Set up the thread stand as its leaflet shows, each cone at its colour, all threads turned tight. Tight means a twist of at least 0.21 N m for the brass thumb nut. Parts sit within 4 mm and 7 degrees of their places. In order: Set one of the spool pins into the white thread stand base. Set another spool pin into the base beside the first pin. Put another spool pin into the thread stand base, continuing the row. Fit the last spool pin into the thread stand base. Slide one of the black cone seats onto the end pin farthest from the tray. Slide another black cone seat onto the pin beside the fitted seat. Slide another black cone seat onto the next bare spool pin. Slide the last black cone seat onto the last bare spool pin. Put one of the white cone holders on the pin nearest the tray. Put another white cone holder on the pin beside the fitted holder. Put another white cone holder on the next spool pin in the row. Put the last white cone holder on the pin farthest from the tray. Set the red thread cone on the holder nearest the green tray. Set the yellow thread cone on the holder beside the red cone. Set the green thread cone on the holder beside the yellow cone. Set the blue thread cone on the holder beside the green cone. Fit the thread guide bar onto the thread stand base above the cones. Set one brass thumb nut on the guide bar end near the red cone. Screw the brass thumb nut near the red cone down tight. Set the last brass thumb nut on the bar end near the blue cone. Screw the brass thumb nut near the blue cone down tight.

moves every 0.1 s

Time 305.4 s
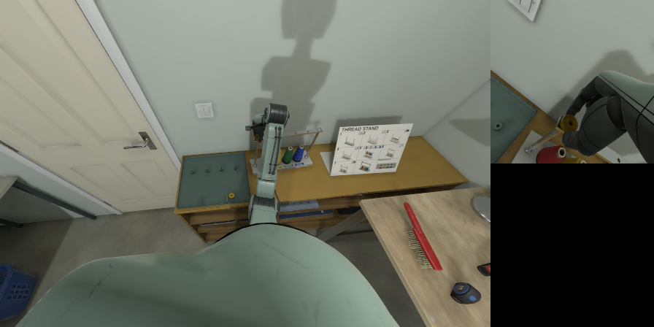C553 R512646403499600503480497598012t515534648i524579650m508553584r487550574e513644307 E524554

Rt504498500i497502500
Rt503496500i499505500
Rt501496500i501505500
R500500500t493498500i507502500
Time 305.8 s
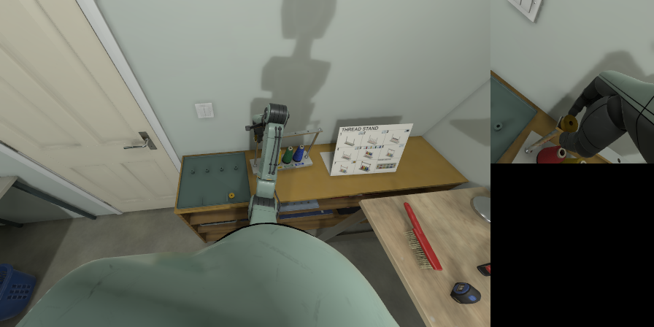C553 R512646403499600503480497598018t519531648i521583650m508553584r487550574e513644308 E524554

Rt486503500i514497500
Rt482508500i517492500
Rt487510500i513491500
Rt495510499i504491499
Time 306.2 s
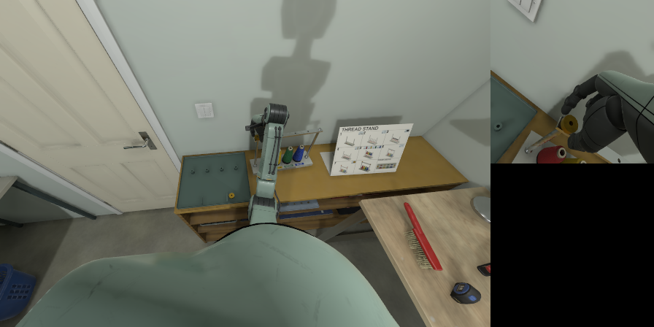C553 R512646403499600503480497598010t501536649i539577650m508553584r487550574e513644308 E524554

Rt504510499i497490498
Rt508510499i494490498
Rt508506500i495494498
Rt508505500
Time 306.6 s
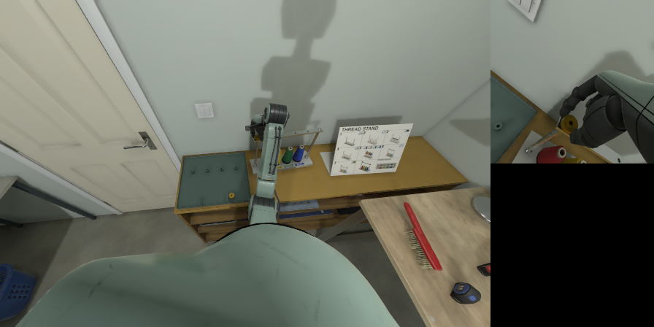C553 R512646403499600503480497598001t502542648i537572650m508553584r487550574e513644308 E524554

Rt509504500i494495498
Rt511503499i494496498
Rt512503499i492496498
Rt514504499i492496498
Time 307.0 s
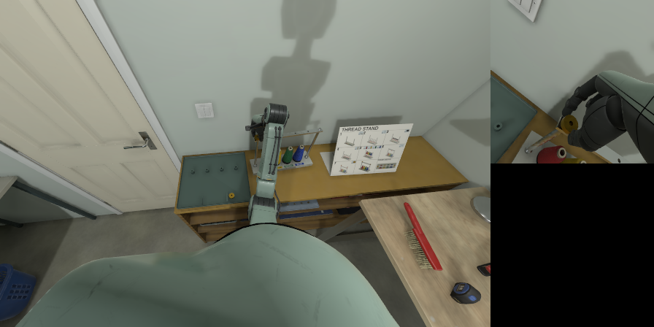C553 R512646403500600503480497598007t506538648i533575650m508553584r487550574e513644308 E524554

Rt513505498i491495498
Rt513507498i493494498
Rt511508498i494492498
Rt507499500i496501500
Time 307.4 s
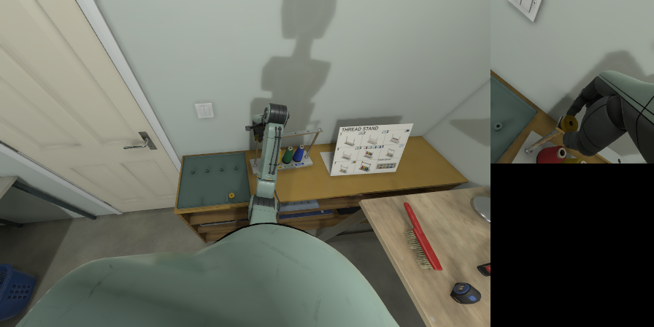C553 R512646403500600503480497598013t514534648i523579650m508553584r487550574e513644307 E524554

Rt506496500i498504500
Rt504495500i500505500
Rt498497500i505503500
Rt488501500i511499500
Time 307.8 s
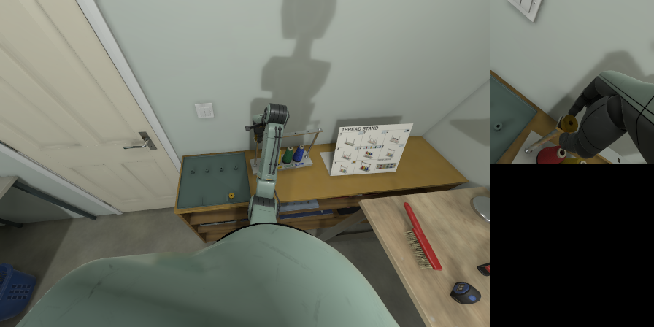C553 R512646403499600503480497598019t518530648i522583650m508553584r487550574e513644308 E524554

Rt483507500i517494500
Rt483510500i515491500
Rt492510499i508491499
Rt501510499i500491498
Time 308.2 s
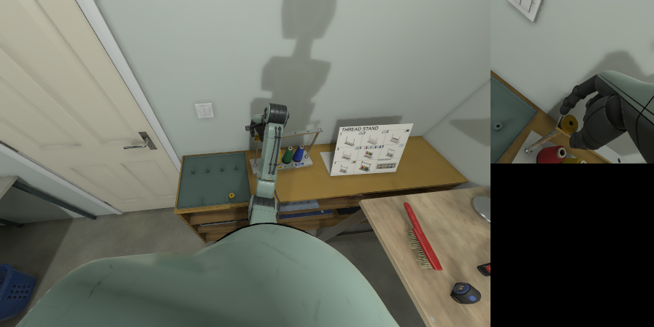C553 R512646403499600503480497598007t499538648i540575650m508553584r487550574e512644308 E524554

Rt507510499i494490498
Rt509506500
Ri495495499
Rt509504500
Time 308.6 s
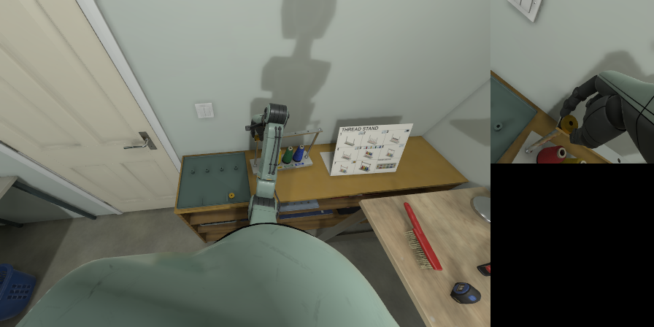C553 R512646403499600503480497598001t502542648i536572650m508553584r487550574e513644308 E524554

Rt510503500i494496498
Rt512503499i493497498
Rt514502499i492497498
Rt515503499i492496498
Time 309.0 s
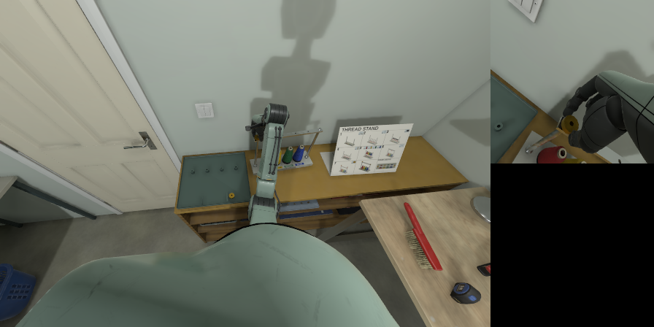C553 R512646403499600503480497598007t505538647i530575650m508553584r487550574e513644308 E524554

Rt516504499i492495498
Rt516506499i493494498
Rt512506499i496493498
Rt510503500i498497499
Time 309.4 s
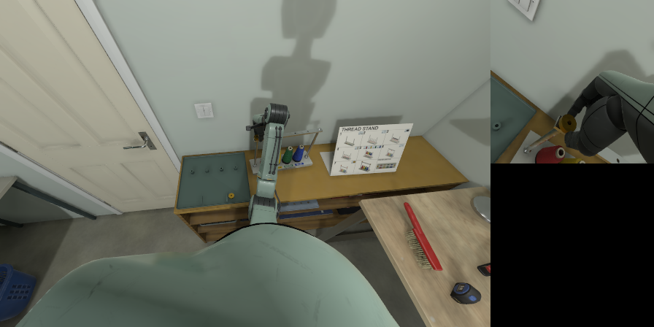C554 R513646403500600503480497598010t511536647i522578650m508553584r487550574e512644307 E524554

Rt508496500i499503499
Rt507493501i499506500
hold
Rt502497500
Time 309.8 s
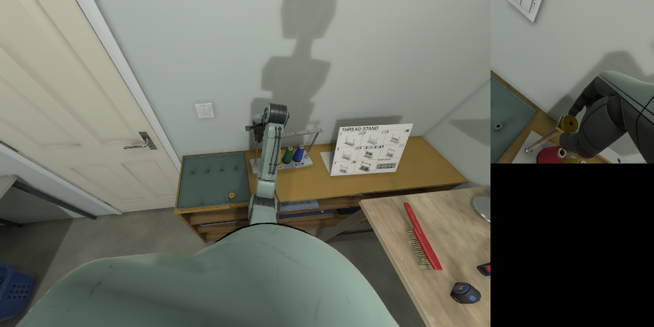C553 R513646403500600503480497598019t518530648i521584650m508553584r487550574e513644308 E524554

hold
hold
hold
Rt500499501i499500500m500499504r500499503
